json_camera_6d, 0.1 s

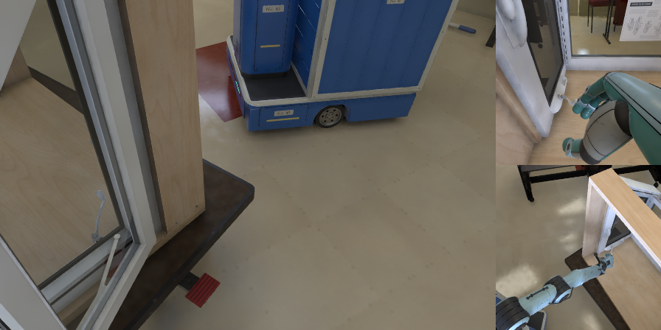R -290 -46 947, 33 90 28, -79 42 -43, 45, tips 18 24 148, 25 87 149, 5 87 149, -15 88 145, -33 90 130. Camera 1065, 4 -70 -71
{"arm": {"position": [-0.290, -0.046, 0.947], "rotation": [0.512, 0.083, -0.855, -0.795, 0.424, -0.434], "gripper": 0.045, "thumb": [0.018, 0.024, 0.148], "index": [0.025, 0.087, 0.149], "middle": [0.005, 0.087, 0.149], "ring": [-0.015, 0.088, 0.145], "little": [-0.033, 0.090, 0.130]}}

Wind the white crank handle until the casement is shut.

{"arm": {"position": [-0.351, -0.018, 0.933], "rotation": [0.556, -0.046, -0.830, -0.784, 0.303, -0.542], "gripper": 0.045, "thumb": [0.018, 0.024, 0.148], "index": [0.025, 0.087, 0.149], "middle": [0.005, 0.087, 0.149], "ring": [-0.015, 0.087, 0.145], "little": [-0.033, 0.090, 0.130]}}
